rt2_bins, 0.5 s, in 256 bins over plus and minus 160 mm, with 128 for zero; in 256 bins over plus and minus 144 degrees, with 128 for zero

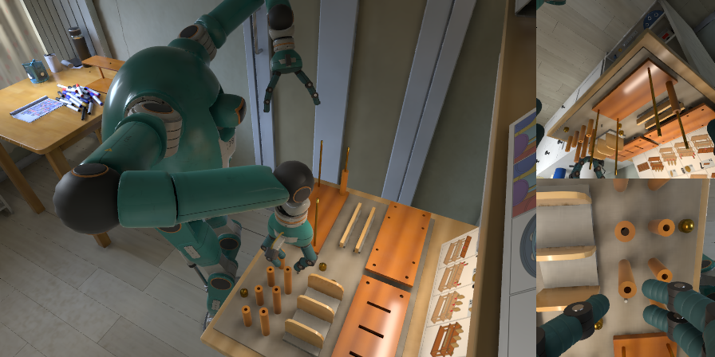R 318 -428 130, -4 3 -100, -90 43 5, 26, tips 0 -22 145, 12 21 146, -12 21 146. L 328 34 250, 12 -48 -87, 98 20 3, 126, tips 0 75 145, 12 -74 147, -12 -74 147. Base. Camera 323 -867 753, -6 75 -66, 100 4 -5

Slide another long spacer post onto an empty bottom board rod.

0 128 128 104 128 128 128 202 128 128 128 128 128 128 128 128 128 128 128 128 128 128 128 0 128 128 128 128 128 128 128 128 128 128 128 128
